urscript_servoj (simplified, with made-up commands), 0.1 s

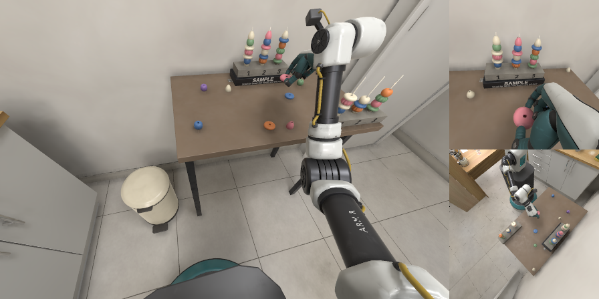R joints 69 27 93 28 -102 41, 671 -368 129, 23 39 -89, 87 -50 0, 21, tips 17 21 107, 17 71 108, 6 44 66, -10 41 59, -21 41 53. Torso joints 138. Base. Head -14 37. Camera 207 -25 409, 59 -19 -79, -24 -97 6
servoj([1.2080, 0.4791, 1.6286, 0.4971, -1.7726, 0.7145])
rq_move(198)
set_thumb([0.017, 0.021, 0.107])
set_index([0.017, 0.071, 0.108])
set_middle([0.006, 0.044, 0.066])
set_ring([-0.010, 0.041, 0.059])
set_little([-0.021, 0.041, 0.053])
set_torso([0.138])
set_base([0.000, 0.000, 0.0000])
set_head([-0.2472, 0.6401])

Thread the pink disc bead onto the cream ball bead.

servoj([1.2356, 0.5898, 1.6173, 0.5207, -1.7939, 0.7713])
rq_move(238)
set_thumb([0.017, 0.024, 0.105])
set_index([0.017, 0.067, 0.107])
set_little([-0.021, 0.040, 0.054])
set_base([0.000, 0.000, 0.0001])
